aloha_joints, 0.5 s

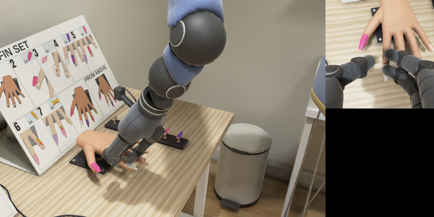R joints 119 -7 -124 108 -72 5 -29, 692 83 84, 34 -32 -88, -68 -73 1, 13, tips 0 -19 177, 15 17 178, -15 16 177. Torso joints 614. Base. Camera 671 779 599, -8 -87 -49, -100 7 4
[2.079, -0.124, -2.169, 1.878, -1.249, 0.080, -0.513, 0.09, 0.000, -0.019, 0.177, 0.015, 0.017, 0.178, -0.015, 0.016, 0.177, 0.614, 0.000, 0.000, 0.000]

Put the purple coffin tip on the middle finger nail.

[2.155, 0.011, -2.185, 2.181, -1.119, -0.206, -0.759, 0.11, 0.000, -0.020, 0.177, 0.015, 0.019, 0.178, -0.015, 0.019, 0.178, 0.614, 0.000, 0.000, 0.000]
